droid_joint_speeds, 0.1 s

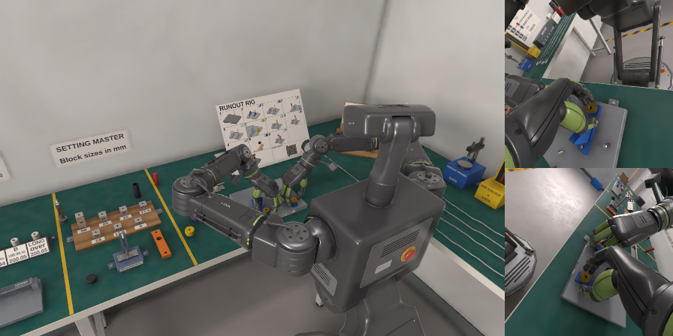R joints 87 43 -93 109 105 -53 -31, 410 -62 48, -1 0 -100, 0 100 0, 29, tips 14 24 124, 24 69 125, 7 68 125, -10 41 60, -22 40 54. L joints 91 29 -97 88 128 -77 -84, 411 59 48, 0 0 -100, 72 69 0, 31, tips 14 -24 124, 24 -70 126, 6 -70 125, -10 -41 59, -22 -40 54. Torso joints 372. Base. Camera -386 585 882, 71 -42 -57, -49 -87 2

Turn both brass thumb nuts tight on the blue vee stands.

[-0.17, -0.47, 0.20, -0.75, 0.68, -1.01, -1.88, 0.69, 0.000, 0.000, 0.000, 0.000, 0.000, 0.000, 0.000, 0.000, 0.000, 0.000, 0.000, 0.000, 0.000, 0.000, 0.000, 0.27, 0.52, -0.40, 0.79, -0.35, 1.33, 1.62, 0.68, 0.000, 0.000, 0.000, 0.000, 0.000, 0.000, 0.000, 0.000, 0.000, 0.000, -0.002, 0.015, 0.000, 0.000, 0.000, 0.019, 0.000, 0.000, 0.00]
